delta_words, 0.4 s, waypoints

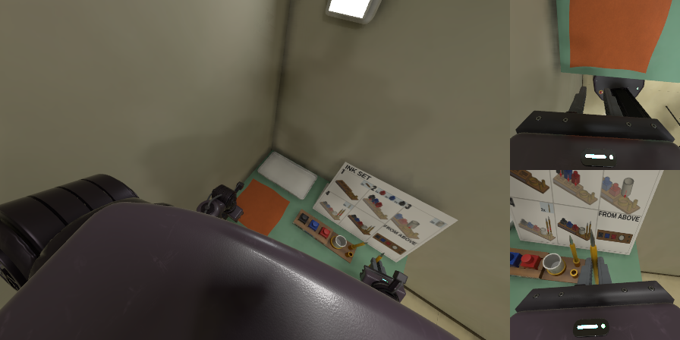R 461 736 36, 45 62 64, 87 -16 -46, 10. L -102 739 220, 0 100 0, 81 0 -59, 32. Base. Camera 880, 0 85 52, 100 0 0

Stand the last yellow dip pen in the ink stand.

R left 40 up 15 away 15 tipaway 19 ccw 15 tipleft 1 close 10 L right 0 tipaway 0 B500500500
